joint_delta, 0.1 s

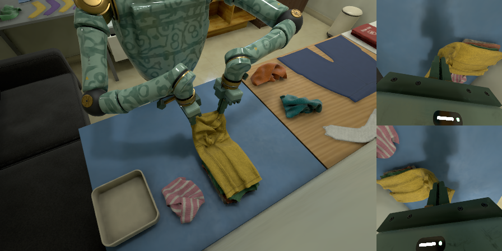R joints 54 25 -60 112 98 -124 25, 417 -61 166, 11 17 -98, -99 2 -11, 3. L joints 81 32 -92 112 98 -89 17, 419 68 164, 10 -18 -98, 100 1 10, 3. Torso joints 382. Base. Camera 774 -272 746, -49 27 -83, 45 89 2

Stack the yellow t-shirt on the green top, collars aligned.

R552493502478538485509499 L536497514483538482491501 B500500500
